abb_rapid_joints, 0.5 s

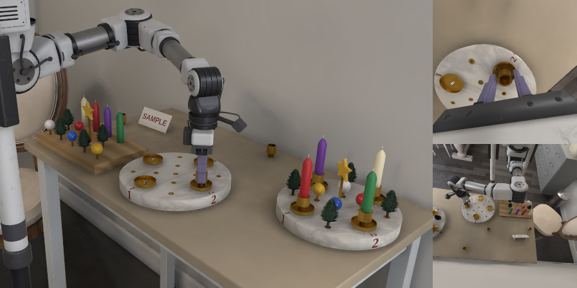R joints 2 101 97 115 83 78 -61, 470 -387 66, -1 -1 -100, -81 -58 1, 36. Torso joints 611. Base. Camera -397 -1040 575, 76 54 -37, 59 -80 5
MoveAbsJ [2.4,100.6,97.3,114.6,83.2,78.3,-61.2], vmax, fine, tool0;
g_MoveTo 36.3;
Set_torso [611.1];
Set_base [0.0,0.0,0.0];

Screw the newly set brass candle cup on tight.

MoveAbsJ [2.9,103.7,99.4,114.7,81.3,75.2,-121.2], vmax, fine, tool0;
Set_base [-0.1,-0.1,0.0];
